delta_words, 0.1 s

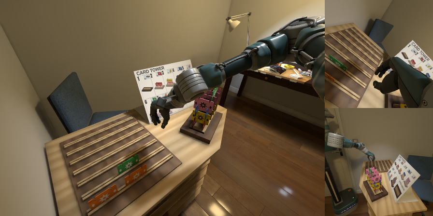R -1 368 436, 0 100 0, -71 -1 71, 16, tips 15 31 124, 23 63 126, 6 62 125, -10 41 66, -21 39 60. Base. Camera 544, 1 56 83, 100 -2 0

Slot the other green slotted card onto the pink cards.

R left 40 down 19 near 30 cw 1 open 1m500500500r500500500l500500500
